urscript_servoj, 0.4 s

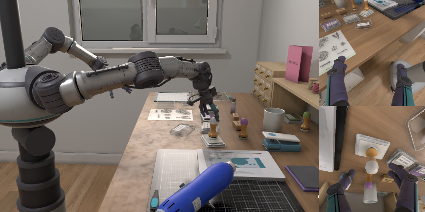R joints 109 33 49 50 -66 -60 -65, 503 -309 860, 34 -9 -94, 25 97 0, 56, tips 0 -34 96, 8 33 97, -8 33 97. L joints 126 29 23 85 21 -47 -21, 412 112 880, 12 -76 -64, -99 -9 -8, 83, tips 0 50 97, 8 -50 97, -8 -49 97. Torso joints 215. Camera -267 -919 1176, 63 72 -28, 75 -66 0
servoj([1.9074, 0.5830, 0.8533, 0.8667, -1.1598, -1.0542, -1.1374]) # right
rq_move(84) # right
set_thumb([0.000, -0.034, 0.096]) # right
set_index([0.008, 0.033, 0.097]) # right
set_middle([-0.008, 0.033, 0.097]) # right
servoj([2.2065, 0.5077, 0.3942, 1.4785, 0.3609, -0.8146, -0.3614]) # left
rq_move(0) # left
set_thumb([0.000, 0.050, 0.097]) # left
set_index([0.008, -0.050, 0.097]) # left
set_middle([-0.008, -0.049, 0.097]) # left
set_torso([0.215])

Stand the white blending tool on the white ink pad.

servoj([2.1772, 0.7144, 0.8442, 1.1959, -1.2438, -1.1827, -0.9771]) # right
rq_move(83) # right
set_index([0.008, 0.033, 0.096]) # right
set_middle([-0.008, 0.034, 0.096]) # right
servoj([2.2059, 0.5076, 0.3943, 1.4775, 0.3609, -0.8152, -0.3614]) # left
set_thumb([0.000, 0.050, 0.096]) # left
set_index([0.008, -0.049, 0.097]) # left
set_middle([-0.008, -0.048, 0.097]) # left
